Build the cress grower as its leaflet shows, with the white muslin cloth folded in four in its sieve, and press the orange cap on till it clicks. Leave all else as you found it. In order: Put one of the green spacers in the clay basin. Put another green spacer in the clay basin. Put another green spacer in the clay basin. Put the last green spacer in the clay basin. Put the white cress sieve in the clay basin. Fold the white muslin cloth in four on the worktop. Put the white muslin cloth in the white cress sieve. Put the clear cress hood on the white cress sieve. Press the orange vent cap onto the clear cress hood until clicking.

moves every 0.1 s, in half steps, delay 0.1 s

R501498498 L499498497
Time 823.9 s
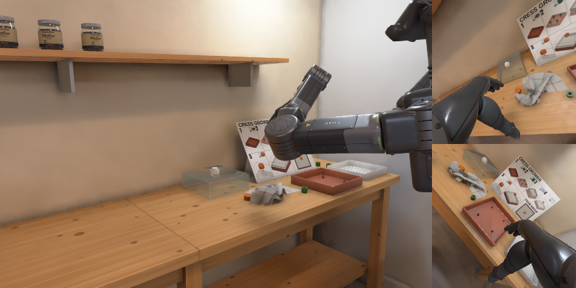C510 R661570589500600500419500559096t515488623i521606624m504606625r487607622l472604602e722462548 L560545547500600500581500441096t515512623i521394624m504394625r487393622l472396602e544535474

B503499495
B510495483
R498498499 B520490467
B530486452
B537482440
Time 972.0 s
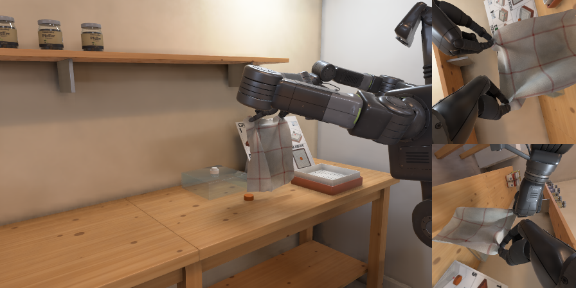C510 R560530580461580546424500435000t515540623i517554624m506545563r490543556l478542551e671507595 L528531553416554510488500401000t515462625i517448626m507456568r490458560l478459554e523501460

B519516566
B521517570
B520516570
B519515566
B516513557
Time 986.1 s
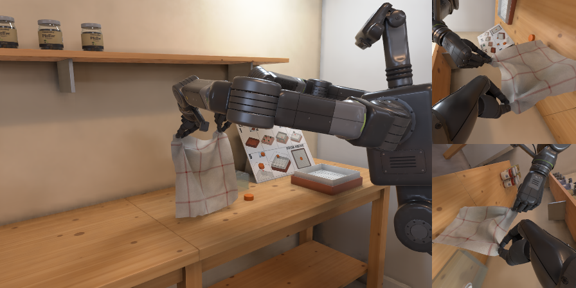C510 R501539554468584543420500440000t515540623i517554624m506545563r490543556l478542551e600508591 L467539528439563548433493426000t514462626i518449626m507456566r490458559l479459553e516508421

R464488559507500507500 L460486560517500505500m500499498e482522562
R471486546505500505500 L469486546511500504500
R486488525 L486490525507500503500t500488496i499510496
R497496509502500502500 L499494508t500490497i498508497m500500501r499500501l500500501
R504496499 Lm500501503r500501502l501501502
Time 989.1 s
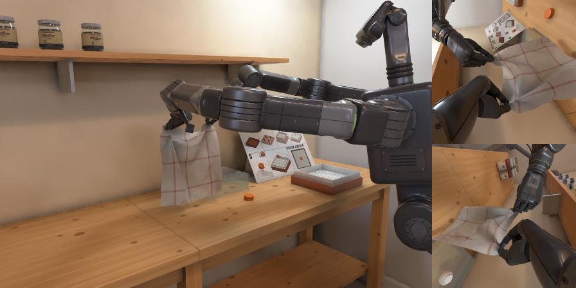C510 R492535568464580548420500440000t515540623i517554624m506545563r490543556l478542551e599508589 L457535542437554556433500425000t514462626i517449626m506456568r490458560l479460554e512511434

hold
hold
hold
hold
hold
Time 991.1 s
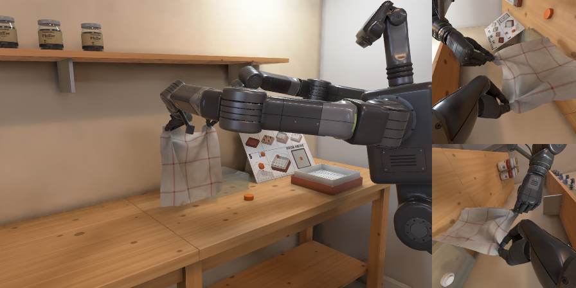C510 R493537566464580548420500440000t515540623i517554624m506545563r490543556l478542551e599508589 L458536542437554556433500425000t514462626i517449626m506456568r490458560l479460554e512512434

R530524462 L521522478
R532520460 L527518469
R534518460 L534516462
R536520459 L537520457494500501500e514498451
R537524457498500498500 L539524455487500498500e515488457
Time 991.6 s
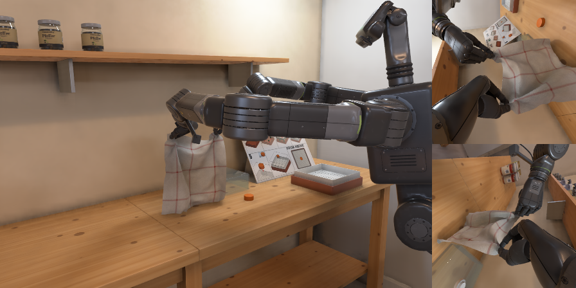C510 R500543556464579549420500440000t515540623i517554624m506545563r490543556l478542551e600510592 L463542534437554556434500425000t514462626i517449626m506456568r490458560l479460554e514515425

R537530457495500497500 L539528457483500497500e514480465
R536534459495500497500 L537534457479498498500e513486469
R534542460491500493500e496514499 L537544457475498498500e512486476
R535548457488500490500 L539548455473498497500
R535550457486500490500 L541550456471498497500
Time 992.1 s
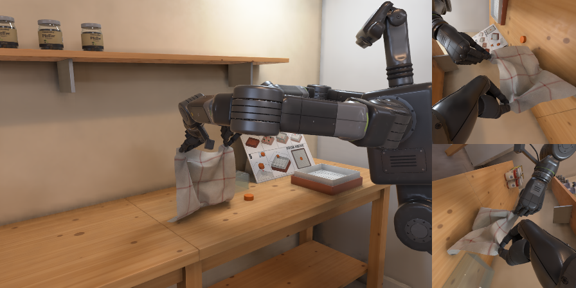C510 R508552545467583544420500440000t515540623i517554624m506545563r490543556l478542551e600514592 L472553522437564545434488426000t513462626i517449626m506456568r490458560l479460554e517511415

R535554457486500490500 L539554457471496497500t502489497i502509497m500500499
R532556462486500488500 L538558459473498497500t502490497
R532558462483500487500 L538560459475500494500
R530558464483500487500 L536560459477502494500e501502496
R529556467484500489500 L534558462479502494500m500500501e502498498
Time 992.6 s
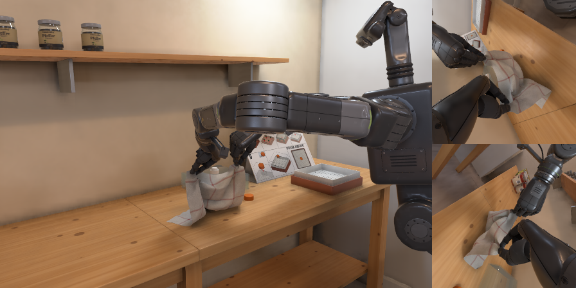C510 R516567534475591533420500440000t515540623i517554624m506545563r490543556l478542551e599522592 L481568510439574528435473429000t514462626i518449626m506456567r490458560l479460554e519510411

R525550471486500488500 L529550467481502493500e500500500
R522538476488500492500 L524538474485502495500
R514520485493500495500 L516520485491502497500
L507506495496500499500
R502498500
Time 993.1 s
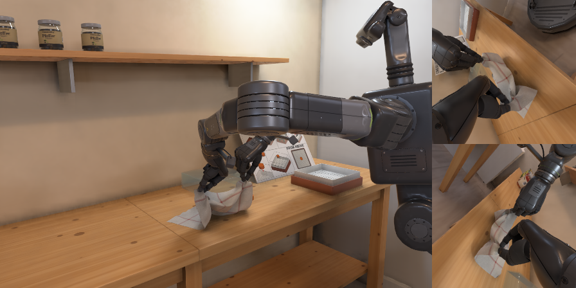C510 R521578527482596524420500440000t515540623i517554624m506545563r490543556l478542551e599530591 L486579503443580519432467434000t514462626i518449626m506456568r490458560l479460554e520510410

hold
hold
hold
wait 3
R502516498 L505516495492500499500
R500532498 L504534489483498497500
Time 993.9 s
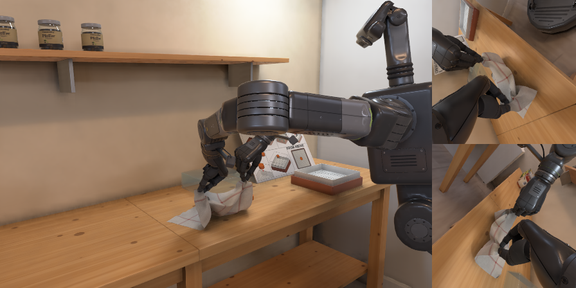C510 R521578527482596524420500440000t515540623i517554624m506545563r490543556l478542551e599530591 L486579503443580518433467434000t514462626i518449626m506456568r490458560l479460554e520510410

R488540510498500498500 L494540499481498497500
R472532527496500499500 L478534516481498497500
R459526542493500497500e500508498 L465526532484500499500
R452522553493498495500 L459520542488500500500
R449520556493496495500 L457518546494498499500
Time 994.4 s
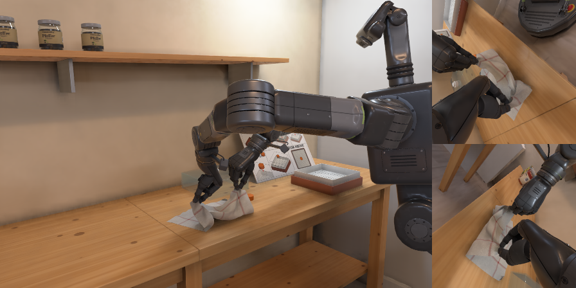C510 R515587533485597521420500440000t515540623i517554624m506545563r490543556l478542551e599534591 L481588506444583505432458440000t514462626i518449626m506456568r490458560l479460554e515510422

R451524555493492495500 L457520546497496494500e482516574
R450528553493490495500 L459524546497494492500
R452530553493490495500 L461524543499494494500
R458528548493492495500 L466526540499496494500
R466526540493492497500 L469524532499496494500
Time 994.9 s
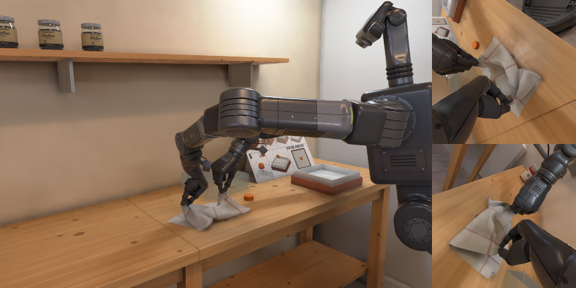C510 R502594547489598514424500435000t515540623i517554624m506545563r490543556l478542551e597539587 L470595517449586500433460438000t514462626i518449626m506456568r490458560l479460554e511515440

R477522528496494499500 L480518524505498491500
R487518519 L488514514510500488500
R496514511500500500500 L493514507512500488500
R499514504 L496514503510500488500
R499516506500500498500 L496514503510500488500
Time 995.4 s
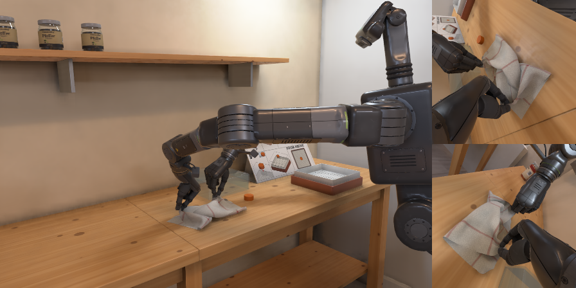C510 R497600552490599510427500432000t515540623i517554624m506545563r490543556l478542551e593543581 L466600522458591504430470435000t514462626i518449626m506456568r490458560l479460554e511523448

R499516506 L496512503510500488500
R499514504 L496514503510500488500
R499514504498500500500 L499514504510500486500
R499514504 L498514502510500486500
R501514504 L498510502510498488500
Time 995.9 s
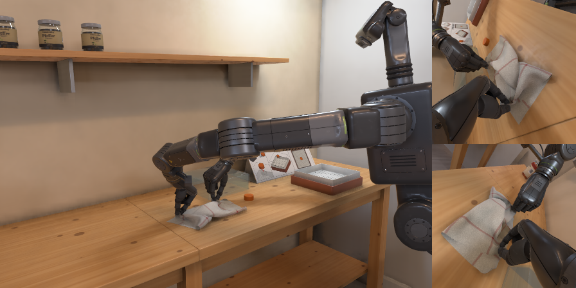C510 R496605554491599509427500432000t515540623i517554624m506545563r490543556l478542551e592546578 L465605523469594512427485433000t514462626i518449626m506456568r490458560l479460554e511531451

R500506502 L500506502
R502500502500500500500
hold
hold
hold
L502498500502500498500t501492498i500505498l500500501
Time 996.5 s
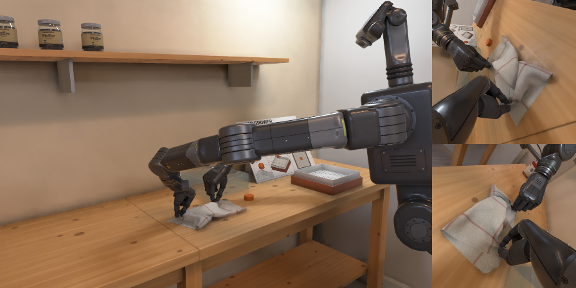C510 R495606554491599509427500432000t515540623i517554624m506545563r490543556l478542551e592547577 L465606523473595515427490432000t514462626i518449626m506456568r490458560l479460554e512534453

Lt501502499i498495500m500500503r500500502l500500502
L502498498504500497500t501513499i497480501m500500505r500502504l501502503
L502498500504500497500t502517499i498478500m500500506l501502503
R504496499 L502498498503500495500i499484499m500500502r500501503l500501503
L502498500i500494499m500500501r500500502
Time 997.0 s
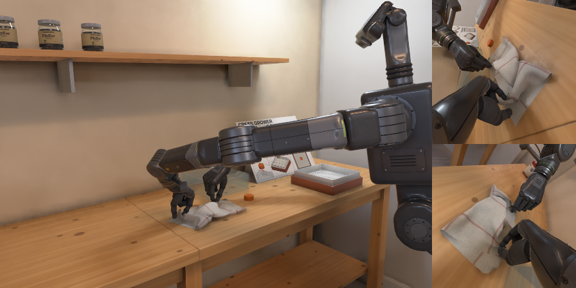C510 R495607554491599509427500432000t515540623i517554624m506545563r490543556l478542551e592547577 L465607523475595518427493432016t515475625i515431626m507456574r490460564l479462558e512536453

L502498500504500497500t500502500
L502498500504500497500r500500501
L502498498504500497500
L502498500504500497500
L502498498504500497500
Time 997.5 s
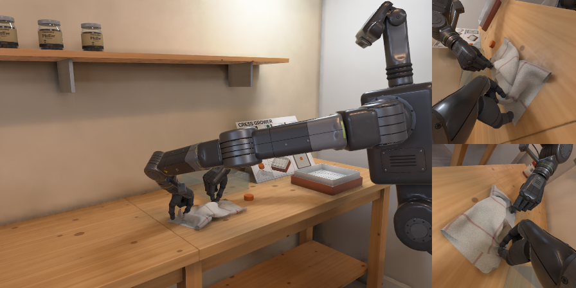C510 R495606554491599509427500432000t515540623i517554624m506545563r490543556l478542551e592547577 L464607523478595520427497432022t515479625i515428625m507457574r490460566l479461559e513537454

L502498498502500498500
L499498496502500498500
L499496496
L499496496
L500494498
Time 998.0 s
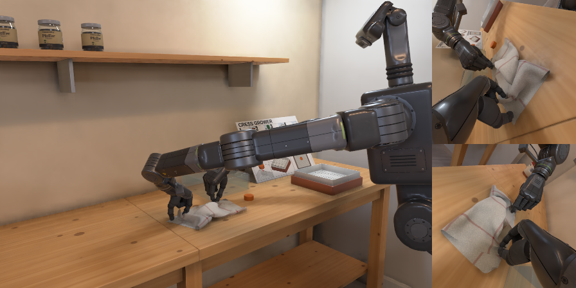C510 R495606554491599509427500432000t515540623i517554624m506545563r490543556l478542551e592547577 L464607522480596522426500432021t515478625i515427625m507457574r490460566l479461559e513538456

L502474498
L508452497498498500500
L522448486495490497500
L540462475492480491500
L555474464492474487500
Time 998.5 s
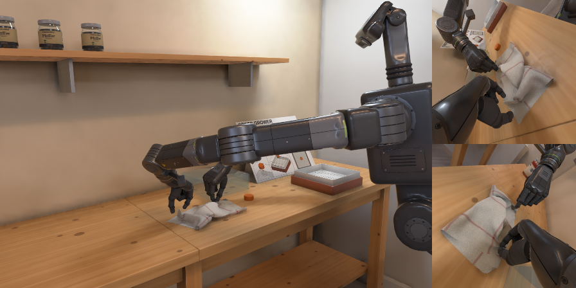C510 R495606554491599509427500432000t515540623i517554624m506545563r490543556l478542551e592547577 L466600520481596519430500429021t515478625i515427625m507457574r490460566l479461559e512534450

L562480461489472486500
L564482460489470486500
L559484465491472485500e509472437
L544494474494478489500
L528506483495488493500
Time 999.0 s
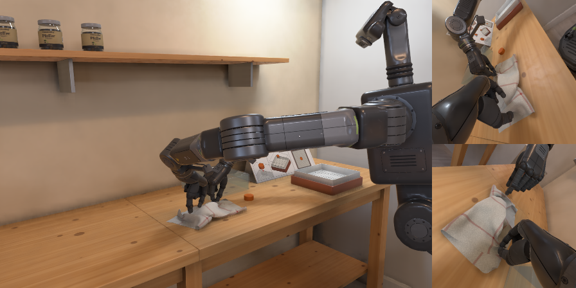C510 R496606554491599509427500432000t515540623i517554624m506545563r490543556l478542551e592547577 L480596510489599507449500414021t515478625i515427625m507457574r490460566l479461559e513526428

L515510491
hold
hold
hold
L506516499
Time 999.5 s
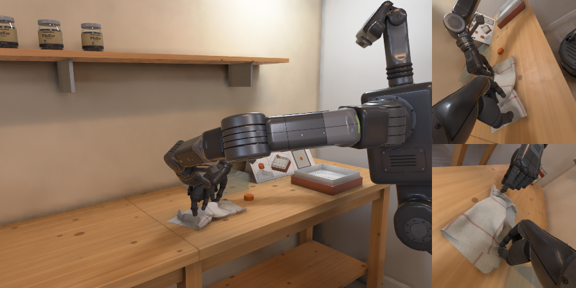C510 R495606554491599509427500432000t515540623i517554624m506545563r490543556l478542551e592547577 L482597509491599505452500412021t515478625i515427625m507457574r490460566l479461559e513526425

L508538497502500500500
L508546497
L506540499
L506526501500500500500
L504518499
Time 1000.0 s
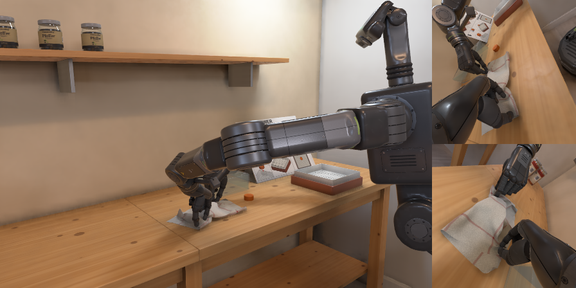C510 R495606554491599509427500432000t515540623i517554624m506545563r490543556l478542551e592547577 L484607508491599505452501412021t515478625i515428625m507457574r490460566l479461559e513530426

L502508500
hold
hold
hold
Lt499500500
hold
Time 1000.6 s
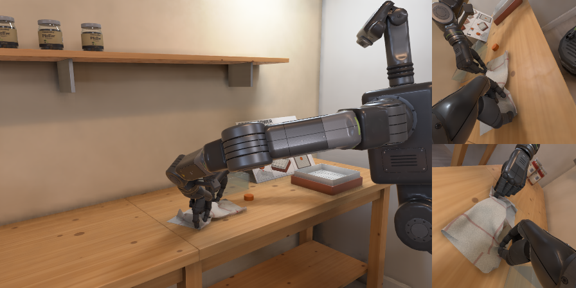C510 R496606554491599509427500432000t515540623i517554624m506545563r490543556l478542551e592547576 L484607508491599505452501412021t515479624i515428625m507457574r490460566l479461559e513531426

Lt499501500
hold
Lt499496500i500503500
Lt499491500i500509500
Lt499488500i500511500
Lt500487500i501512500
Lt501492498i501506498
Lt502481495i503515495m500500498r500499498l500499498
Lt503472490i504522491m500500497r500500497l501500497
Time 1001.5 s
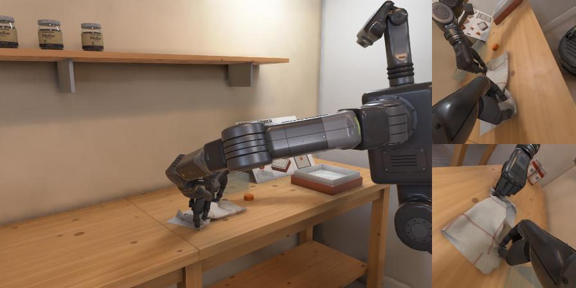C510 R496606554491599509427500432000t515540623i517554624m506545563r490543556l478542551e592547576 L483607508491599505453500412009t515472625i516441625m507457574r490460566l479461559e513531426

Lt503473490i503520491m500500497l501499497
Lt502480492i502515493m500500497r500500497l501499498
Lm500500497r500500497l501499498
Lm500500497l500500498
Lt504482493i503514494m500500497r500500497l500500498
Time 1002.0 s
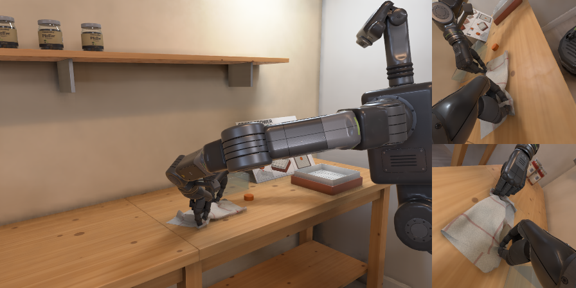C510 R496606554491599509427500432000t515540623i517554624m506545563r490543556l478542551e592547577 L484608508491599505452501412000t514462623i517449622m507456569r490460561l479460555e513531426

Lt503483494i502513495m500500497l500500498
Lt503485495i500511496m500500497r500499497l500499498
Lt502488496i496508497m500500497l500499498
Lt505490497i500507497m500499498
Lt505492498i500505498m500499498r499499499l500499499
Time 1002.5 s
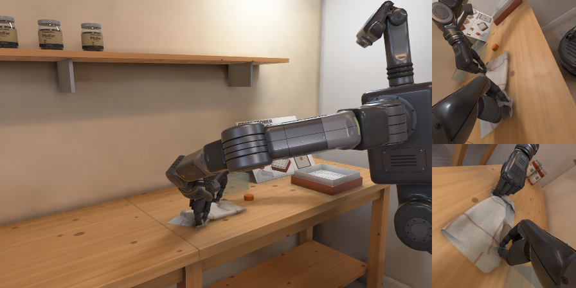C510 R496606554491599509427500432000t515540623i517554624m506545563r490543556l478542551e592547577 L484608508491599506452501412000t511461623i518449623m507456565r491459558l479459552e513531426

Lt505493499i500504499
L502500500r499499499
L502494500r500499499
L502484500r500498499e498488500
L502472500t505492498e500482498
L504476499i501506498
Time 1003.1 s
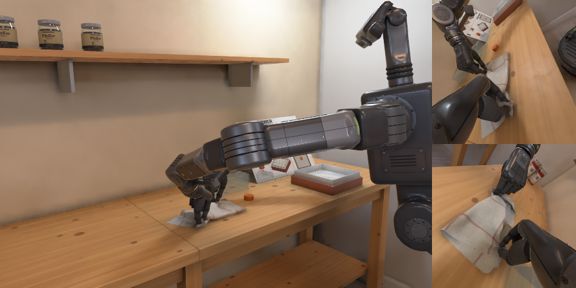C510 R495607554492599509427500432000t515540623i517554624m506545563r490543556l478542551e592547577 L484606508492599505452501412000t511461623i517448624m507455563r490457556l478458551e513530426

L504486499
Lt505495499i500503500
Lt505498499i500500501m500500502r500501501l500501501
Lt505497499i500501500m500500503r500501503l500501502
Lt503496499m500501504r500501503
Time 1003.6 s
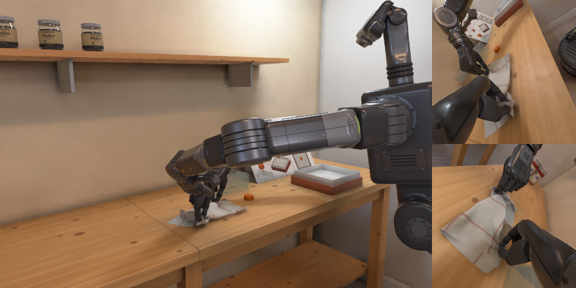C510 R495606554491599509427500432000t515540623i517554624m506545563r490543556l478542551e592547576 L484604508491599505452501412000t513462624i517447625m507455564r490457556l478459552e513529426

Ll501501502
Lr500501501
L502498500m500500501r500501501
L493498497500504500500l500500501
L485498495500512500500
L479496494500516500500
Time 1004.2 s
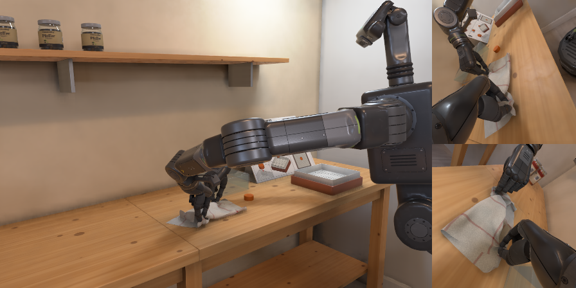C510 R495606554491599509427500432000t515540623i517554624m506545563r490543556l478542551e592547576 L483604508491599506451501413000t513461624i516447625m507456567r490459560l479460554e513529426

L477496494500518500500
L477496494500516500500
L479496494500516500500
L481498493498516500500
L481498495498516502500
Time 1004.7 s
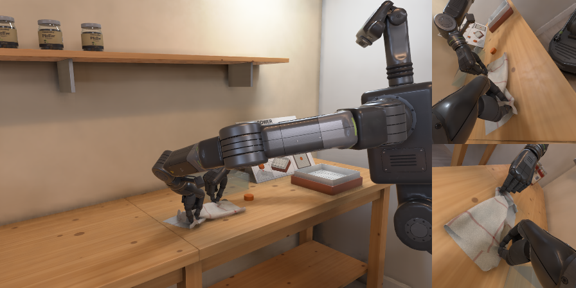C510 R495606554491599509427500432000t515540623i517554624m506545563r490543556l478542551e592547576 L477604506493600507439501421000t514461624i516447625m507456567r490459560l478460555e512531432

L483500495500514502500
L484502493500514500500
L487502494500514500500
L487502494498514500500
L487502494498514500500
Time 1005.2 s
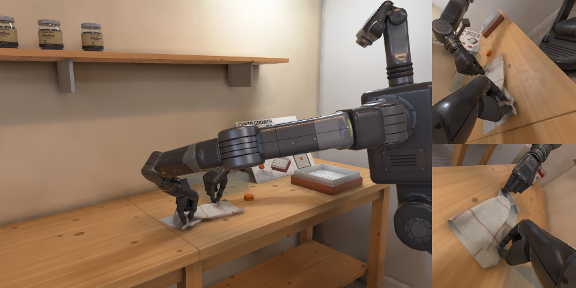C510 R495606554491599509427500432000t515540623i517554624m506545563r490543556l478542551e592547577 L472605505494599508429501429000t514461624i516447625m507456567r490459560l478460555e512534440

L489502496500512500500
L493500497500508500500
hold
hold
hold
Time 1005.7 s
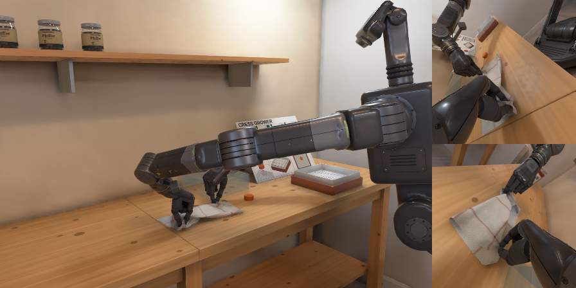C510 R495606554491599509427500432000t515540623i517554624m506545563r490543556l478542551e592547577 L469605504495600508423501436000t514461624i516447625m507456567r490459560l478460555e512536447

L502496500500500502500
hold
R504494501502506502500
R509492503505510503500 L504498499
R511490504505514503500
R511492506505514503500e510486525
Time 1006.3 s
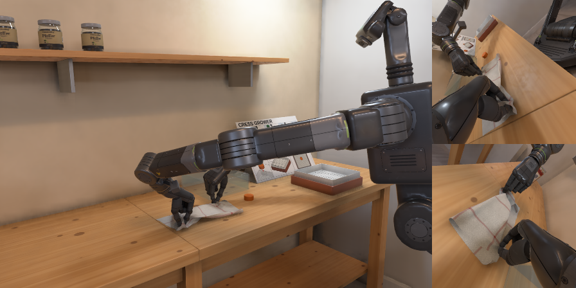C510 R496606554491599511424500435000t515540623i517554624m506545563r490543556l478542551e593546578 L469605504494599508423501436000t514461624i516447625m507456567r490459560l478460555e512536447

R511492504505514505500e508482523
R513494504507514505500e510486521
R513494504505512505500
R513500506505510503500
R514500508503510504500
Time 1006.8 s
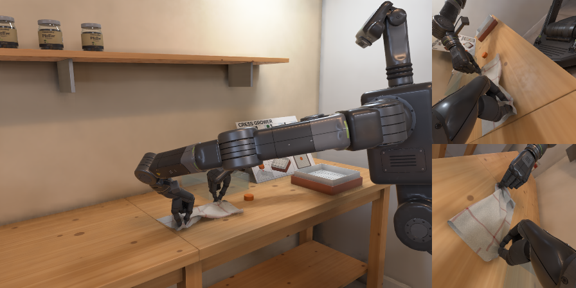C510 R498605556489598517417500444000t515540623i517554624m506545563r490543556l478542551e596543585 L469606504494599508423501436000t514461624i516447625m507456567r490459560l478460555e512536446

R516502507503510504500
R516504507505510503500
R514502508504508501500
R511500504502506502500
hold
